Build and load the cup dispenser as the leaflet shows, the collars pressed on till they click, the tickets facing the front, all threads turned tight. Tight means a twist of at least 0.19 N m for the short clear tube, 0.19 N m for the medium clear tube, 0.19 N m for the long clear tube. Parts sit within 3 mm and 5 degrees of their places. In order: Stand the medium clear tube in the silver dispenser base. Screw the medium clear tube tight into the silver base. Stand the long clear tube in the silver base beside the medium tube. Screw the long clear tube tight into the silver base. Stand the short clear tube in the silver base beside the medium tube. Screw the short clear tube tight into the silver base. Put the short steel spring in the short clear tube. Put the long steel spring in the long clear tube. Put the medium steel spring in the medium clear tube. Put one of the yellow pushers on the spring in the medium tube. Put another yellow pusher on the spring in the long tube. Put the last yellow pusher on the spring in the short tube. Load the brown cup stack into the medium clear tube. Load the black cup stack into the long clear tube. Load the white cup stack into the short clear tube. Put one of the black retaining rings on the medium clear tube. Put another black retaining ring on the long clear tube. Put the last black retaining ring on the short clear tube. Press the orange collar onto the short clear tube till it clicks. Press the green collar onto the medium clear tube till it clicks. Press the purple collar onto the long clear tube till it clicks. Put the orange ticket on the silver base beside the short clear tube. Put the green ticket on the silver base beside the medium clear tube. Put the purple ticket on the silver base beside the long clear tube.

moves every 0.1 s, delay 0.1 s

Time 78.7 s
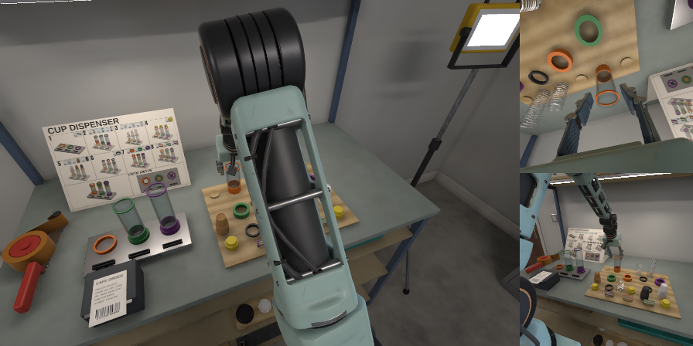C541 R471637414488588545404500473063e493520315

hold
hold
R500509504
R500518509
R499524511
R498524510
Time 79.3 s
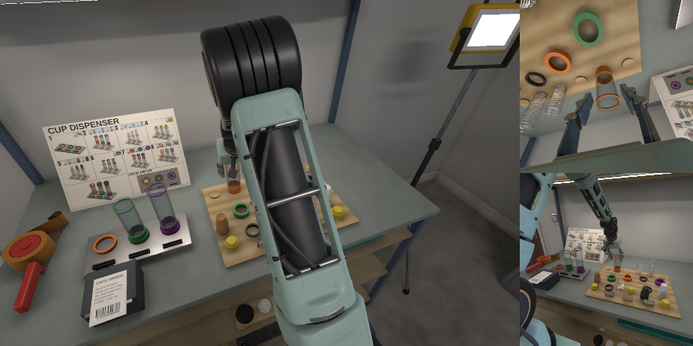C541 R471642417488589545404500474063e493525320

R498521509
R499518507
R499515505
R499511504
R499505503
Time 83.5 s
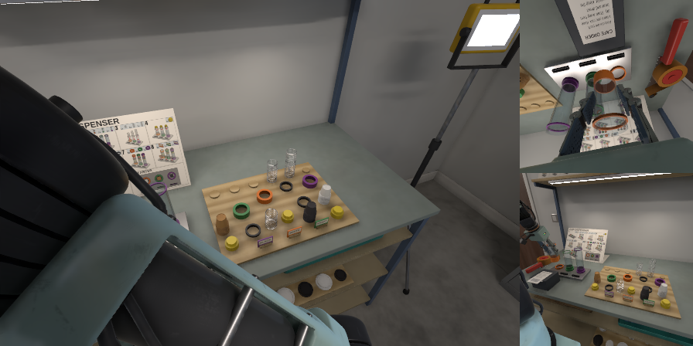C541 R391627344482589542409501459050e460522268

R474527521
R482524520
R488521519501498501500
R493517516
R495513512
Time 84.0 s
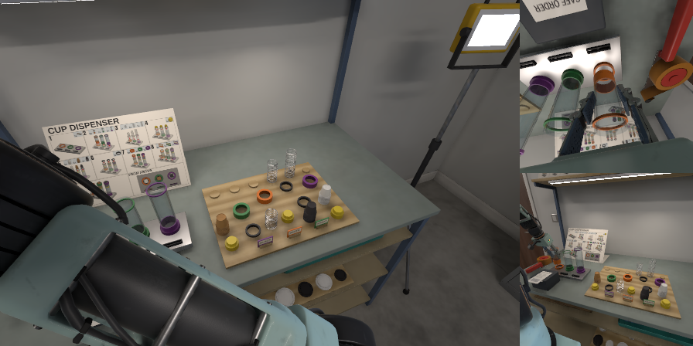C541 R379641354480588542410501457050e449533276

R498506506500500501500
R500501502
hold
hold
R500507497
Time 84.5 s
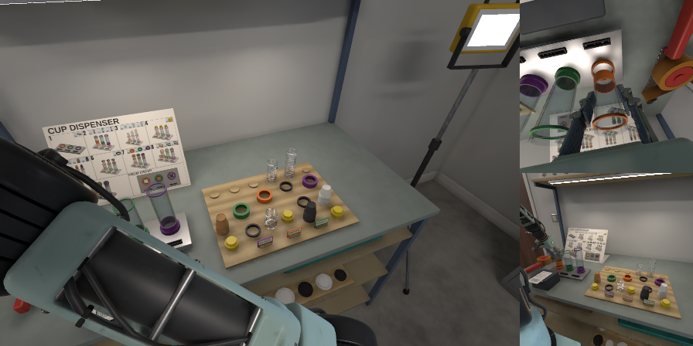C541 R378643357479588542410500457050e449535278

R501512495499500500500
R501509496
hold
hold
hold
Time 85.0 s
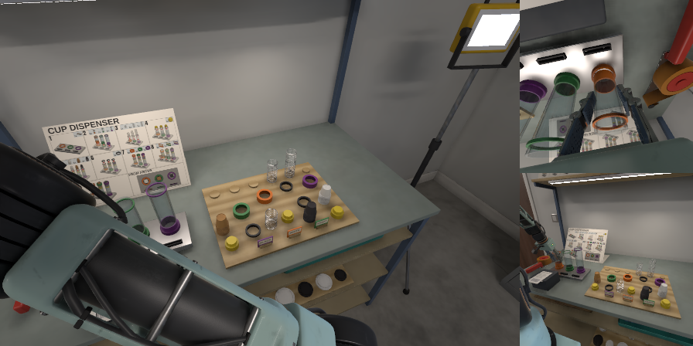C541 R378646355479589541410499457050e448536278

R500502500
R500504500
hold
R500501500
hold
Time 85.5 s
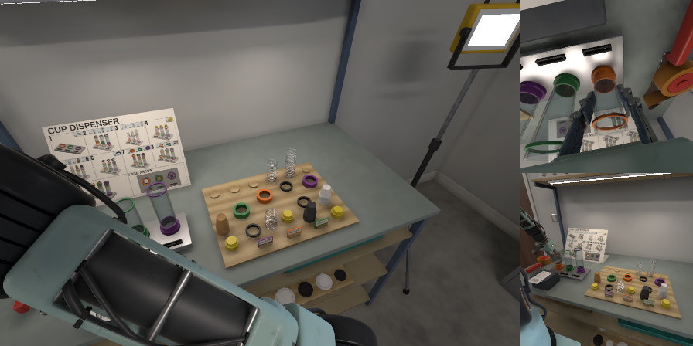C541 R378648355479589541410499457050e447536278

hold
R500500500500500499517
hold
hold
hold
hold
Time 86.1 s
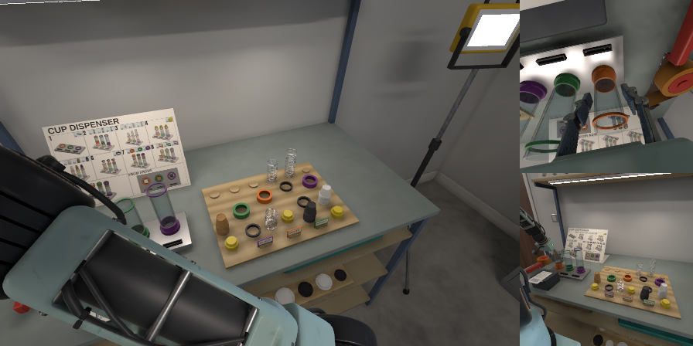C541 R378648355480589541410500457067e447536278

hold
R500497500497500499500
R500491501491500496500
R500486503487500494500
R499485502486500493500
R499485501485500493500
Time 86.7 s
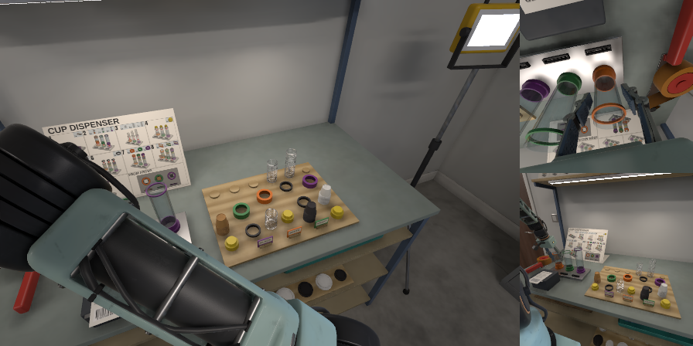C541 R378643356486595529410500457067e449538288

R499485501485500493500
R500484502485501493500
R499485502486500493500
R499489501489500495500
R500495501
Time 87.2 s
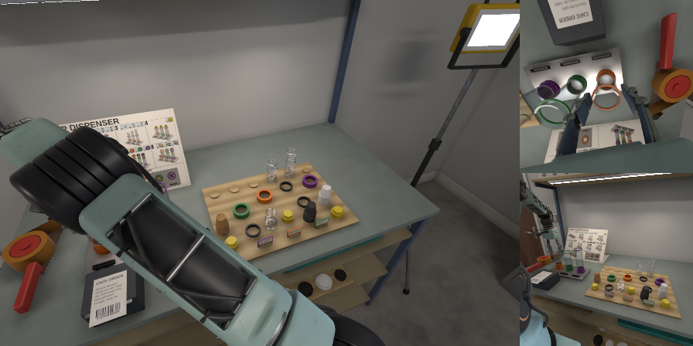C541 R377635356499600503410501457067e447550303

R500499500498500500500
hold
R500501500
hold
R500500500500500500481
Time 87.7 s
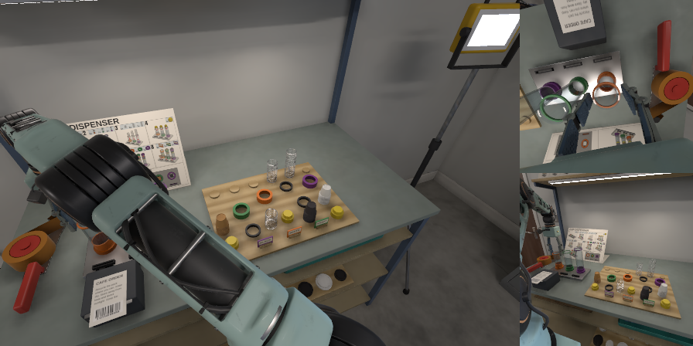C541 R378634356500600500410500457067e447551304

hold
R501501500500504500500
R501501499501522500500
R501501499501542500500
R501501500500552500500
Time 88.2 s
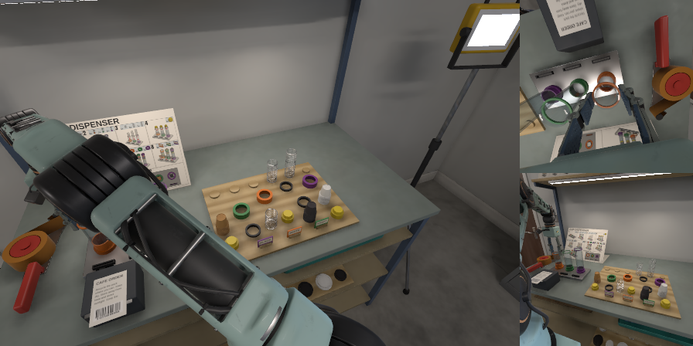C541 R378634356500600500403500478055e446551302

R500501500500554500504e494505492
R500501500500554500500
R500501499501553500500
R500500500501553500500
R500500500501553500500
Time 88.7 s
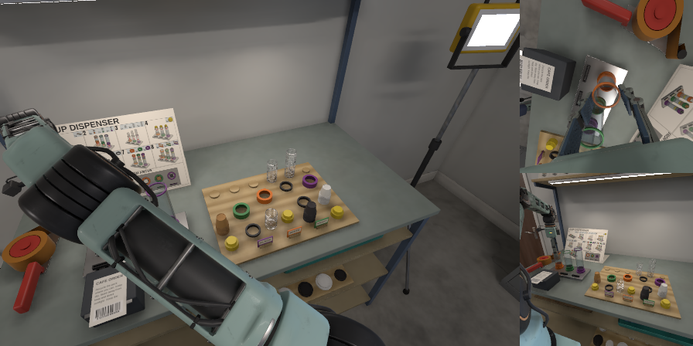C541 R378634356500600500429500571055e443553299

R500500500501554500500
R500500500501553500500
R500500500501553501500
R500500500501549500512
R500500500501531500500
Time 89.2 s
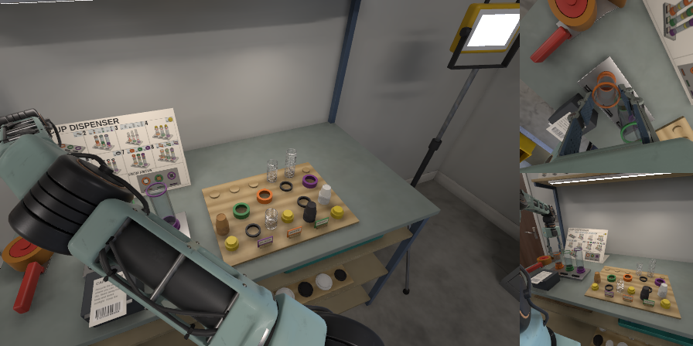C541 R378634356500600499522501598055e442555297

R500500500501510500500
hold
R500500501501496500500
R500500501500477500500
R500500500500457500500
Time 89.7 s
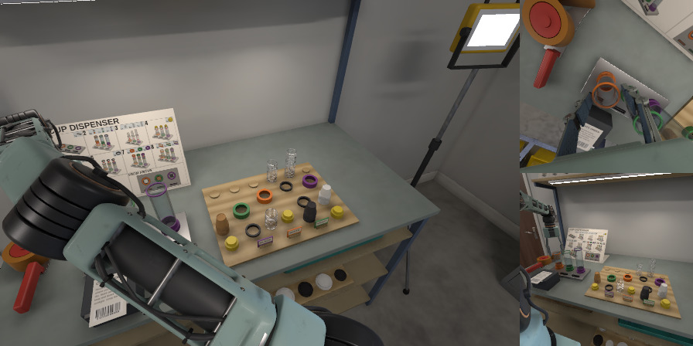C541 R378635356500600500533500595067e442554297

R500500500500447500500
R499500499500446500500e502498503
R499500500499446500500
R500500500499447499500
R501500501500446500500
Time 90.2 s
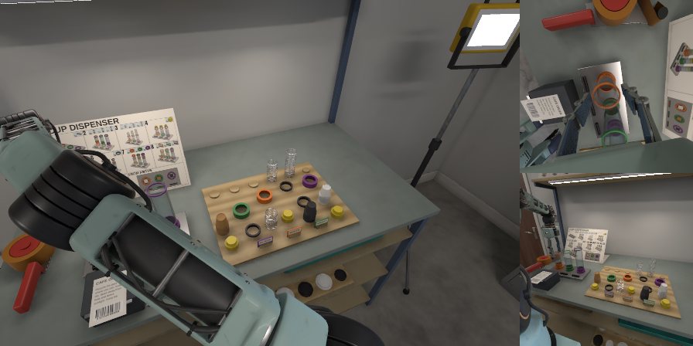C541 R378634356500600500439500579067e444553300

R500500500500446500500
R500500500500446500500
R500500500499446500500
R500500500499446500500
R500500500500446500500
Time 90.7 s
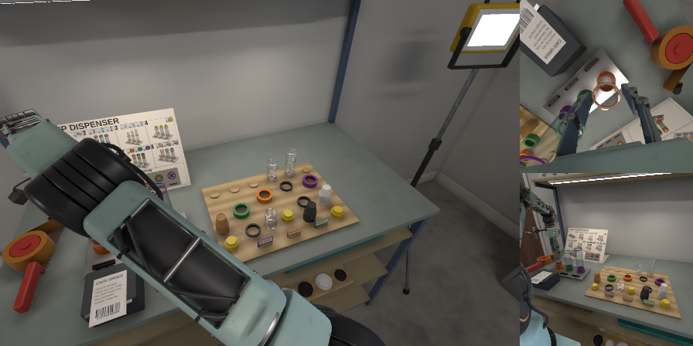C541 R378634357500600500401500489067e446551303

R500500500500446500500
R500500499500446500500e501499503
R500500500500447500500
R500500499500446499500
R501500501500446499500
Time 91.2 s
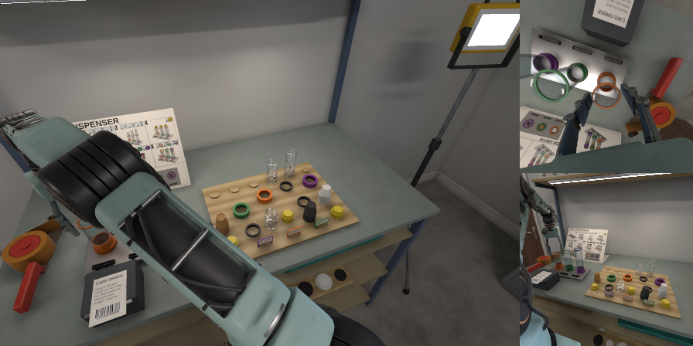C541 R378634356500600500458500409067e448550305

R500501500499446500500
R500500500499446500500
R500499500500446500500
R500500500500447500500
R500500500500446500500
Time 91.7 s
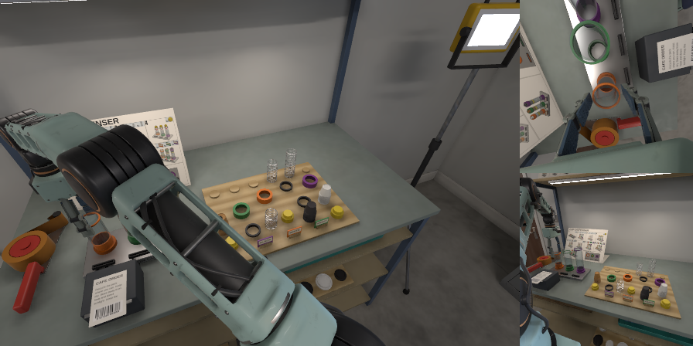C541 R378634356500600500556500417067e451550309

R500501500499446499500
R499500499499446499500
R500501500500446500500
R500500500500447501500
R500500500499446500500
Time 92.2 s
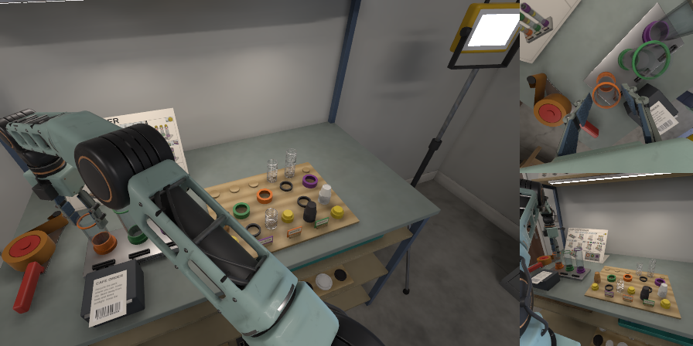C541 R378634356500600500600500505067e453550313

R500500500499450500500
R500500500500469500500
R500500500500489500500
hold
R500501500500500500500
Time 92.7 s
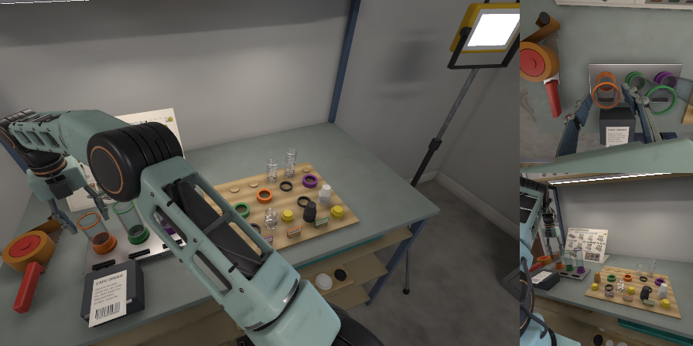C541 R378634357500600500580500559067e454551315

hold
hold
R499499500500501501481
R499498500500504501500
R500499500500523501500
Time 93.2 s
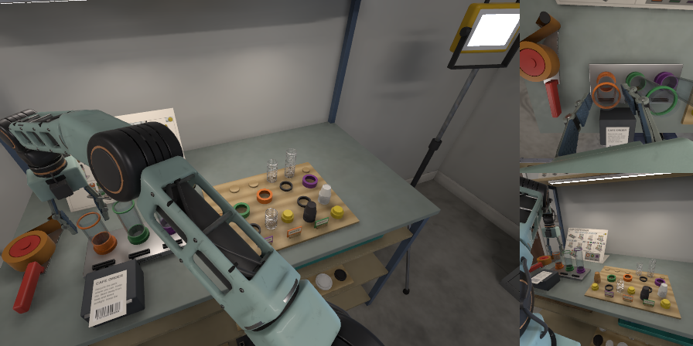C541 R378634356499600500581501558061e455551315

R500500500500543500500
R500500500500552500500e494498491
R500500500500554500500
R499500500500554500500
R500500500500555500500
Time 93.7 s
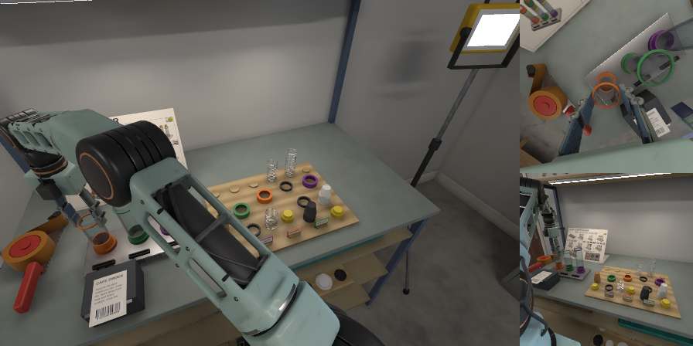C541 R378634357499600500598501479055e452550311

R500500500500554500504
R500500500500554500500
R500500500500555500500
R500500500500555500500
R500499500500554500500
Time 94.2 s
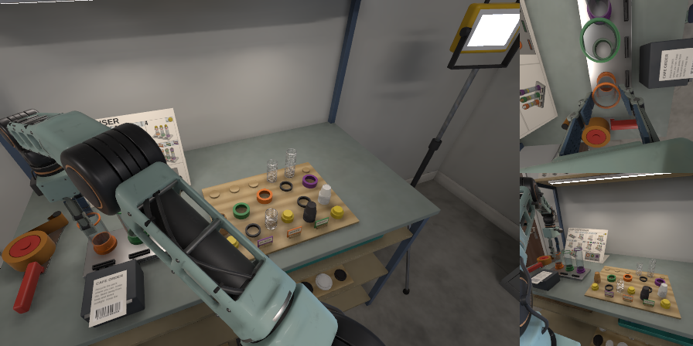C541 R378635356499600500532500405055e450550308

R500499500500553500500
R500499500500555500500
R500499500500554500500
R500499500500554500500
R500499500500554500500
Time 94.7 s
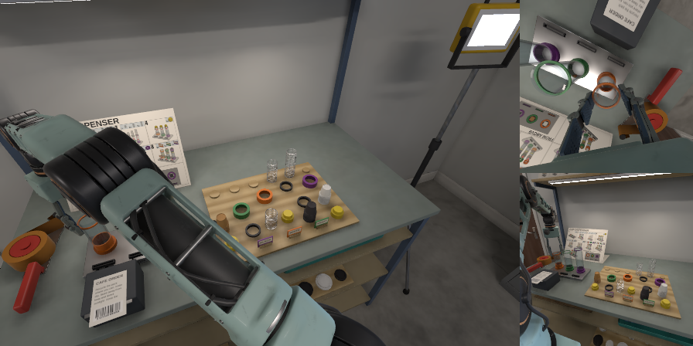C541 R378635356499600500436499423055e448550305

R500499500500555500500e493503491
R500499500500555500500
R500499500500554500500
R500499500500554500500
R500499500500554500500
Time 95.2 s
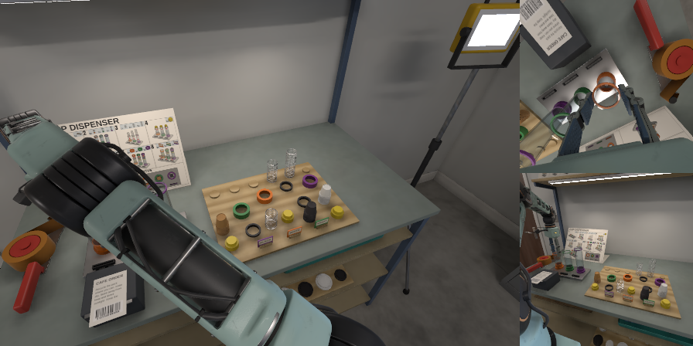C541 R378635356499600499401499515055e445552301

R500499500500554500500
R500499500500553500500
R500499500500555500500
R500499500500555500500
R500499500500554500500
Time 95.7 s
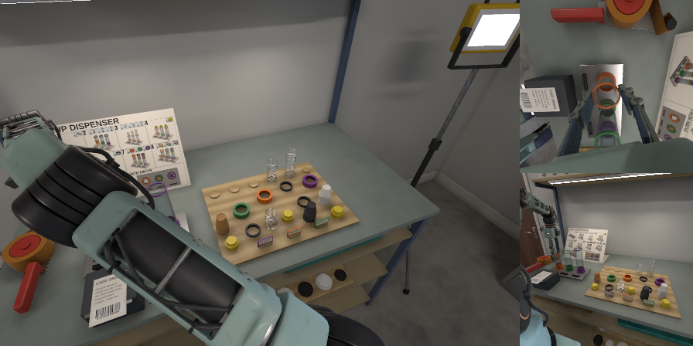C541 R378635356499600499462500593055e443553298

R500499500500553500500
R500499500500551500510
R500499500500531500500
R500498500500510500500
hold
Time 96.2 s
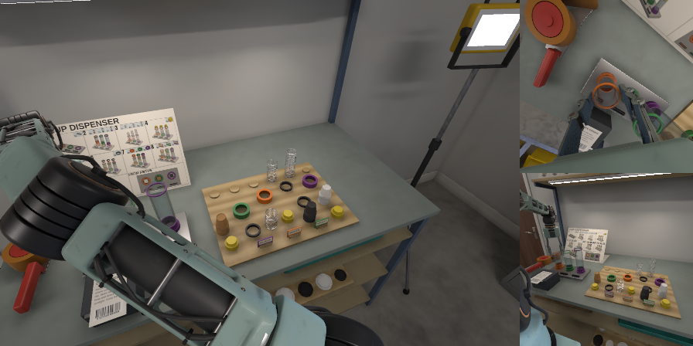C541 R377635356498600500539501592065e442554296

R500501500500496499500
R500501500500477499500
R500501500500457500500e502499503
R500500501500448500500
R501500500500446500500
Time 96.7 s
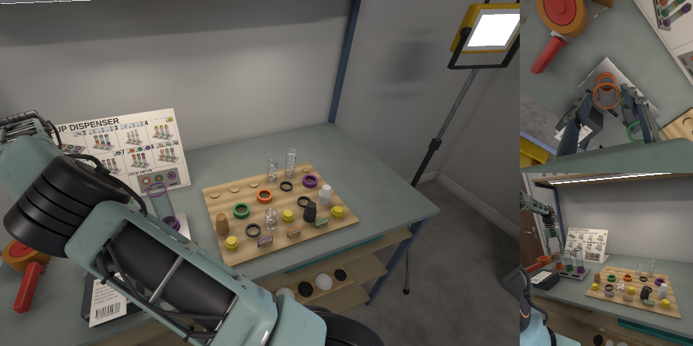C541 R377635356499600500496500600066e442553297

R500500500500445500500
R500500500500445500500
R500500500500447500500
R500500500500446500500
R500500500500446500500
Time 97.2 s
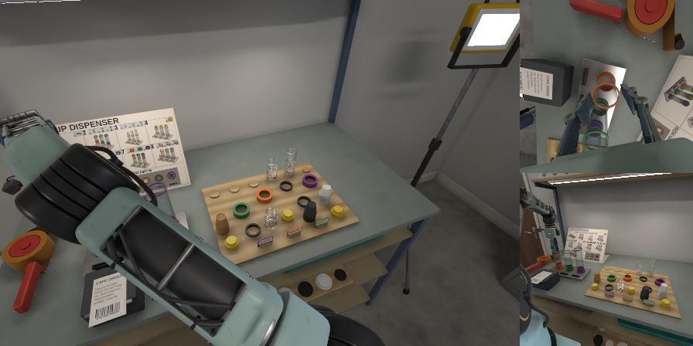C541 R378635356499600500413499549066e445551301

R500500500500446500500e502498503
R500500500500446500500
R500500499500445500500
R500500500500446500500
R500500500500447500500
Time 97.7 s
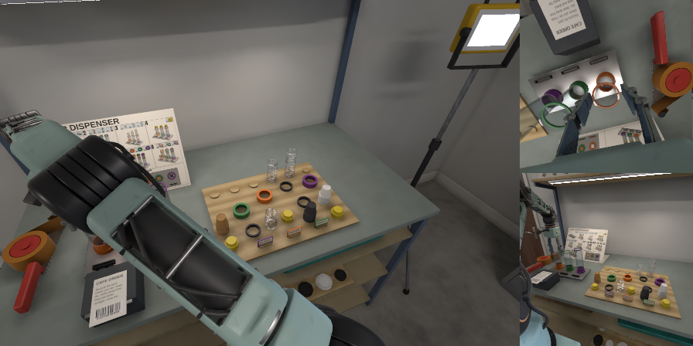C541 R378635356499600500414499450066e447550304

R500500500500447500500
R500500500501445500500
R500500500501446500500
R500500500500447500500
R500500500500446500500
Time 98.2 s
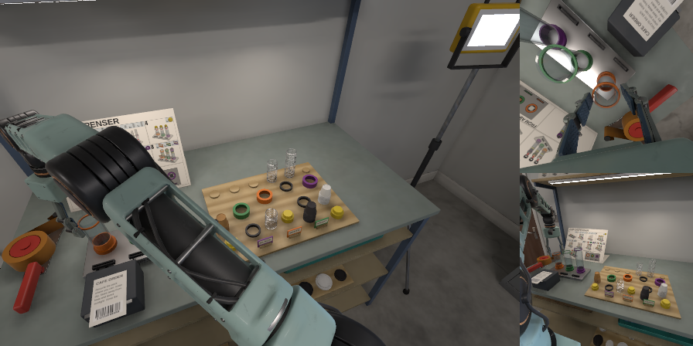C541 R378635356499600500498500400066e450550307

R500501500500446500500
R500500499500447500500
R500500500500447499500
R500500500500446500500
R500501500500445500500
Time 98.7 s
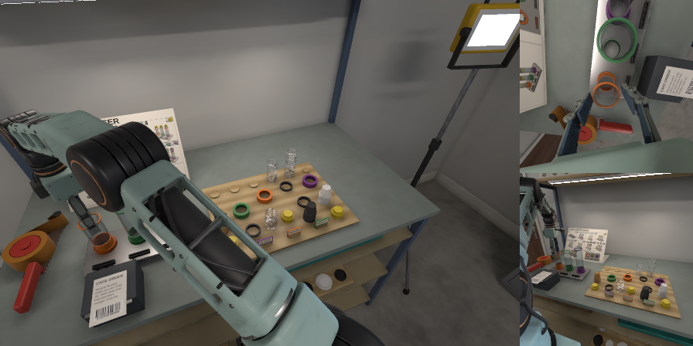C541 R377635356499600500584500446066e452550311

R500500500500445500500
R500500500500446500500e503500503
R500500500500446500500
R500499500500450500500
R500500500500469500500
